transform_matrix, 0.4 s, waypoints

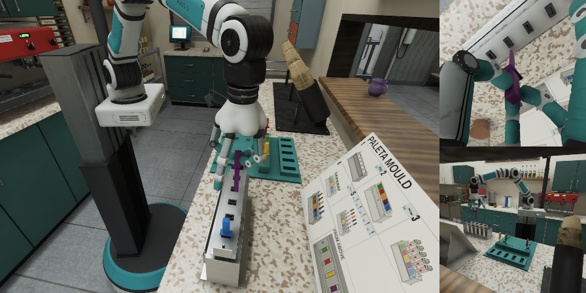R 461 -473 267, 0 3 -100, 97 -24 -1, 13, tips 0 -14 132, 89 -29 145, 9 12 132, -9 12 132, -89 -29 145. Base. Camera 403 -874 561, 3 84 -54, 100 -4 0
matrix: 0.239 0.971 -0.005 0.461 0.970 -0.239 0.030 -0.473 0.028 -0.012 -1.000 0.267; gripper: 0.013; thumb: 0.000 -0.014 0.132; index: 0.089 -0.029 0.145; middle: 0.009 0.012 0.132; ring: -0.009 0.012 0.132; little: -0.089 -0.029 0.145
base: 0.000 0.000 0.000

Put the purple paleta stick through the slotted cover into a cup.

matrix: 0.240 0.971 -0.006 0.441 0.970 -0.240 0.024 -0.521 0.022 -0.012 -1.000 0.254; gripper: 0.000; thumb: 0.000 0.001 0.119; index: 0.090 -0.029 0.145; middle: 0.001 0.000 0.121; ring: -0.001 0.000 0.122
